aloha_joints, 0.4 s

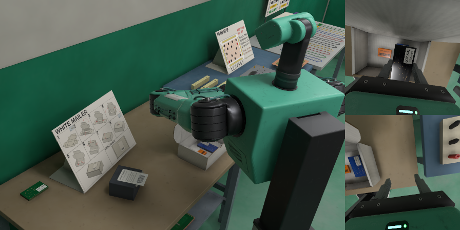R joints 60 51 -74 93 69 -75 10, 623 -313 140, 12 7 -99, 51 -86 0, 67. L joints 69 1 -93 80 59 -87 111, 557 -108 130, 16 8 -98, 50 -87 1, 55. Torso joints 774. Base. Camera -763 811 1152, 76 -39 -52, -41 -91 9
[1.196, 0.015, -1.619, 1.395, 1.037, -1.511, 1.944, 0.50, 1.041, 0.890, -1.297, 1.620, 1.206, -1.304, 0.175, 0.61, 0.774, 0.000, 0.000, 0.000]

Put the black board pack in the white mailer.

[1.114, -0.015, -1.679, 1.266, 0.979, -1.408, 1.919, 0.42, 1.042, 0.890, -1.297, 1.621, 1.206, -1.305, 0.175, 0.61, 0.774, 0.000, 0.000, 0.000]
